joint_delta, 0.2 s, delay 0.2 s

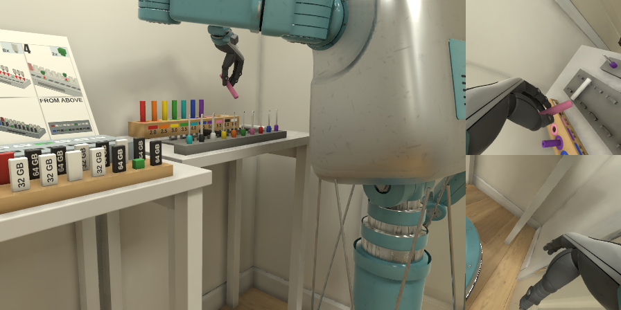R joints -31 9 0 78 -26 4 35, 151 -290 422, 1 0 -100, 100 1 1, 96, tips 15 -12 123, 21 106 124, 4 106 125. L joints 112 47 -89 111 89 -53 -13, 540 104 969, 30 4 -95, -25 97 -4, 10, tips 16 -34 125, 24 -60 125, 6 -60 125. Torso joints 199. Base. Camera -417 802 962, 78 -59 -19, -60 -80 2

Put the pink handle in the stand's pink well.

Rt500500500i500500500 L498428466481246516601490t501490497i499504499m499506498 B500500500
